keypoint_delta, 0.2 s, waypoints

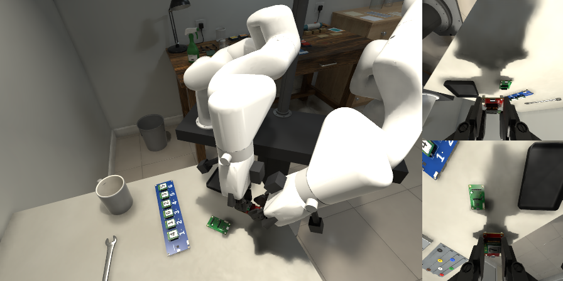R 47 476 329, 11 99 -10, 46 4 89, 27. L 89 485 306, -51 82 27, -46 0 -89, 34. Camera 586, -4 65 76, 100 7 0

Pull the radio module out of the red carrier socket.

R497498495517502531493498486 L500501501515501529484501469
